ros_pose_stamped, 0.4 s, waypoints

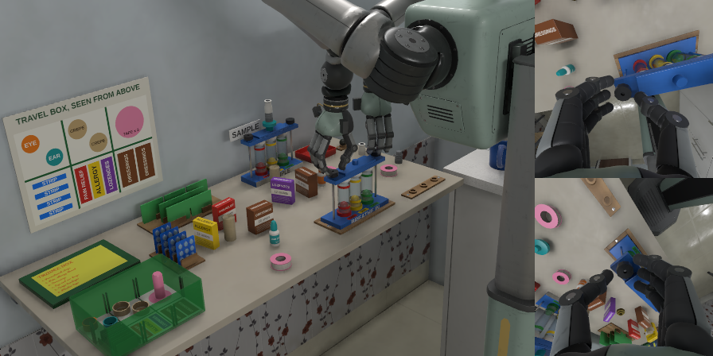R 390 -90 1074, -6 5 -100, -82 57 7, 35, tips 0 -25 145, 23 22 146, 0 28 147, -23 22 146. L 388 77 1074, 2 6 -100, -35 -94 -6, 34, tips 0 25 145, 23 -23 146, 0 -27 147, -23 -23 146. Base. Camera -643 1193 1759, 68 -59 -42, -68 -73 -6
right_pose: {position: {x: 0.3903, y: -0.0902, z: 1.0740}, orientation: {x: 0.463, y: -0.886, z: -0.034, w: 0.015}}
right_gripper: {position: 0.0349}
right_thumb: {thumb_x: 0.0000, thumb_y: -0.0248, thumb_z: 0.1450}
right_index: {index_x: 0.0230, index_y: 0.0219, index_z: 0.1459}
right_middle: {middle_x: 0.0000, middle_y: 0.0279, middle_z: 0.1467}
right_ring: {ring_x: -0.0230, ring_y: 0.0217, ring_z: 0.1459}
left_pose: {position: {x: 0.3877, y: 0.0773, z: 1.0745}, orientation: {x: -0.984, y: 0.176, z: -0.007, w: 0.031}}
left_gripper: {position: 0.0343}
left_thumb: {thumb_x: 0.0000, thumb_y: 0.0246, thumb_z: 0.1449}
left_index: {index_x: 0.0230, index_y: -0.0227, index_z: 0.1461}
left_middle: {middle_x: 0.0000, middle_y: -0.0273, middle_z: 0.1468}
left_ring: {ring_x: -0.0230, ring_y: -0.0227, ring_z: 0.1461}
base: {forward: 0.0000, left: 0.0000, turn_left: 0.000}

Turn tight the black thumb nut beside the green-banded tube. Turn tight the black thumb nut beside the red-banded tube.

right_pose: {position: {x: 0.3903, y: -0.0876, z: 1.0746}, orientation: {x: 0.819, y: -0.573, z: -0.022, w: 0.026}}
right_gripper: {position: 0.0340}
right_thumb: {thumb_x: 0.0000, thumb_y: -0.0265, thumb_z: 0.1450}
right_index: {index_x: 0.0230, index_y: 0.0247, index_z: 0.1463}
right_middle: {middle_x: 0.0000, middle_y: 0.0249, middle_z: 0.1466}
right_ring: {ring_x: -0.0230, ring_y: 0.0245, ring_z: 0.1463}
left_pose: {position: {x: 0.3894, y: 0.0776, z: 1.0745}, orientation: {x: -0.955, y: -0.296, z: 0.012, w: 0.031}}
left_gripper: {position: 0.0342}
left_thumb: {thumb_x: 0.0000, thumb_y: 0.0261, thumb_z: 0.1449}
left_index: {index_x: 0.0230, index_y: -0.0242, index_z: 0.1461}
left_middle: {middle_x: 0.0000, middle_y: -0.0258, middle_z: 0.1467}
left_ring: {ring_x: -0.0230, ring_y: -0.0244, ring_z: 0.1462}
base: {forward: 0.0000, left: 0.0001, turn_left: 0.000}
